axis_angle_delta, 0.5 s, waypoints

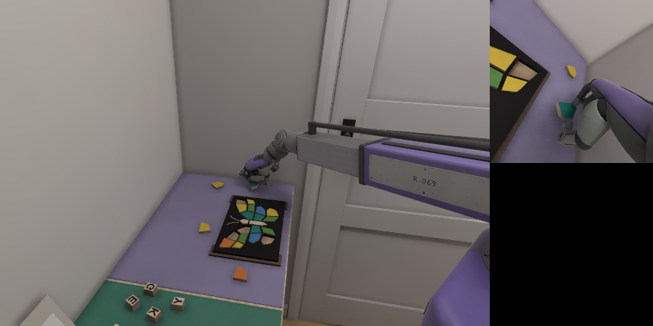R 824 -103 24, 8 -16 -98, 88 48 -1, 10, tips 18 26 104, 17 70 105, 7 32 74, -8 28 67, -17 31 58. Base. Camera 93 599 650, 66 -59 -47, -65 -76 2

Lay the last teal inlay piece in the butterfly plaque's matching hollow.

position: -8.1 9.0 1.9; rotation: -0.04 0.07 -1.00 36.5; gripper: 0.0; thumb: 0.0 0.5 -0.2; index: 0.1 -0.5 -0.2; middle: 0.0 0.0 -0.4; ring: 0.0 0.0 -0.4; little: 0.0 0.0 -0.1
base: 0.0 0.0 0.0
